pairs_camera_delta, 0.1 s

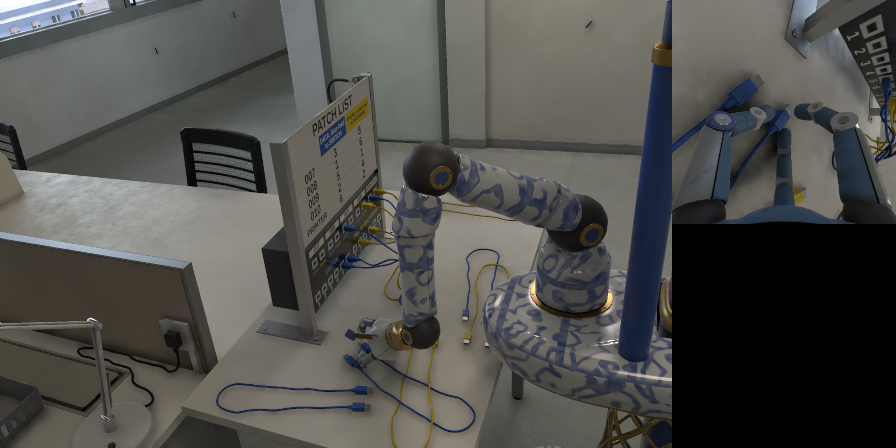R 71 277 1417, -37 29 88, 50 -74 45, 26, tips 0 -20 145, 19 11 146, -18 11 146. Base. Camera 938, -12 -87 -47

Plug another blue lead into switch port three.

position x=+2 y=+3 z=+2 rotation rx=-0.1 ry=+0.1 rz=-0.2 grip=+7 thumb thumb_x=+0 thumb_y=-5 thumb_z=+2 index index_x=+1 index_y=+1 index_z=+1 middle middle_x=-4 middle_y=+1 middle_z=+2 | base forward=+0 left=+0 turn_left=+0.0
